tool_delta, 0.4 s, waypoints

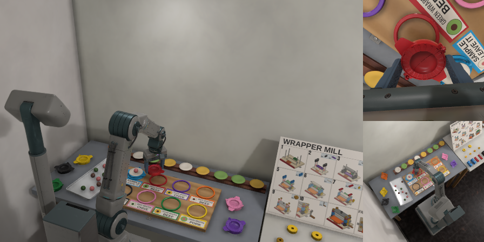R -105 988 1363, -5 99 9, -88 0 -48, 75. Base. Camera 1071, 2 46 89, 100 -3 0

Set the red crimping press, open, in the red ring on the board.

R526488515499501498496 B500500500
